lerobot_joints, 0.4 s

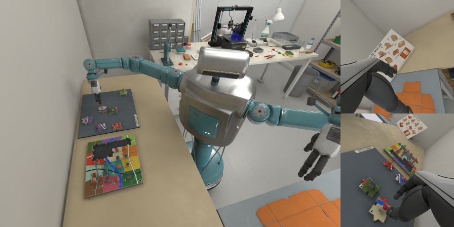R joints 102 92 -80 62 124 -90 -82, 415 -610 884, 0 0 -100, 58 81 0, 12, tips 15 27 125, 15 66 125, 7 43 74. L joints 65 106 3 115 111 -97 25, 360 421 1127, 0 0 -100, -100 0 0, 96, tips 15 12 123, 21 -106 124, 4 -106 125. Torso joints 158. Base. Camera 863 223 1578, -62 -40 -68, -58 81 5
{"right_j1.pos": 101.7, "right_j2.pos": 91.6, "right_j3.pos": -80.5, "right_j4.pos": 62.5, "right_j5.pos": 124.5, "right_j6.pos": -89.8, "right_j7.pos": -82.2, "right_grip.pos": 13, "right_thumb_x.pos": 14.9, "right_thumb_y.pos": 27.4, "right_thumb_z.pos": 124.5, "right_index_x.pos": 15.0, "right_index_y.pos": 66.2, "right_index_z.pos": 125.1, "right_middle_x.pos": 6.6, "right_middle_y.pos": 43.2, "right_middle_z.pos": 73.6, "left_j1.pos": 64.7, "left_j2.pos": 105.9, "left_j3.pos": 3.3, "left_j4.pos": 115.3, "left_j5.pos": 110.9, "left_j6.pos": -96.8, "left_j7.pos": 25.3, "left_grip.pos": 100, "left_thumb_x.pos": 15.1, "left_thumb_y.pos": 12.0, "left_thumb_z.pos": 123.1, "left_index_x.pos": 21.2, "left_index_y.pos": -105.7, "left_index_z.pos": 124.2, "left_middle_x.pos": 4.1, "left_middle_y.pos": -106.2, "left_middle_z.pos": 125.3, "t1.pos": 157.7, "forward.pos": 0.0, "left.pos": 0.0, "turn_left.pos": 0.0}

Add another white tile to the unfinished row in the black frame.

{"right_j1.pos": 100.0, "right_j2.pos": 91.8, "right_j3.pos": -81.9, "right_j4.pos": 62.7, "right_j5.pos": 126.0, "right_j6.pos": -87.6, "right_j7.pos": -83.7, "right_grip.pos": 13, "right_thumb_x.pos": 14.9, "right_thumb_y.pos": 26.8, "right_thumb_z.pos": 124.5, "right_index_x.pos": 14.8, "right_index_y.pos": 66.1, "right_index_z.pos": 125.0, "right_middle_x.pos": 5.8, "right_middle_y.pos": 43.2, "right_middle_z.pos": 73.3, "left_j1.pos": 64.6, "left_j2.pos": 106.0, "left_j3.pos": 3.4, "left_j4.pos": 115.3, "left_j5.pos": 110.9, "left_j6.pos": -96.7, "left_j7.pos": 25.4, "left_grip.pos": 100, "left_thumb_x.pos": 15.1, "left_thumb_y.pos": 12.0, "left_thumb_z.pos": 123.1, "left_index_x.pos": 21.2, "left_index_y.pos": -105.7, "left_index_z.pos": 124.2, "left_middle_x.pos": 4.1, "left_middle_y.pos": -106.2, "left_middle_z.pos": 125.3, "t1.pos": 157.7, "forward.pos": -0.1, "left.pos": 0.0, "turn_left.pos": 0.0}
